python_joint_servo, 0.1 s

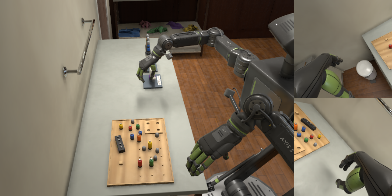R joints 92 94 -88 102 87 -56 5, 435 -501 164, 2 -1 -100, 100 5 2, 31, tips 15 24 124, 24 70 125, 7 70 125, -10 40 66, -21 39 60. L joints 99 53 -61 114 77 -102 55, 456 223 336, 0 0 -100, -100 0 0, 96, tips 15 12 123, 21 -106 124, 4 -106 125, -13 -107 122, -28 -104 102. Torso joints 340. Base. Camera 758 646 949, -21 -76 -61, -96 28 -1
right.servo_j([1.600, 1.649, -1.530, 1.779, 1.513, -0.976, 0.092])
right.gripper.move(0.031)
right.move_thumb(0.015, 0.024, 0.124)
right.move_index(0.024, 0.070, 0.125)
right.move_middle(0.007, 0.070, 0.125)
right.move_ring(-0.010, 0.040, 0.066)
right.move_little(-0.021, 0.039, 0.060)
left.servo_j([1.731, 0.932, -1.071, 1.987, 1.349, -1.773, 0.961])
left.gripper.move(0.096)
left.move_thumb(0.015, 0.012, 0.123)
left.move_index(0.021, -0.106, 0.124)
left.move_middle(0.004, -0.106, 0.125)
left.move_ring(-0.013, -0.107, 0.122)
left.move_little(-0.028, -0.104, 0.102)
torso.move(0.340)
base.move(0.000, 0.000, 0.000)

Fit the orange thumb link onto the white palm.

right.servo_j([1.571, 1.549, -1.519, 1.832, 1.447, -0.977, 0.214])
right.move_ring(-0.010, 0.041, 0.066)
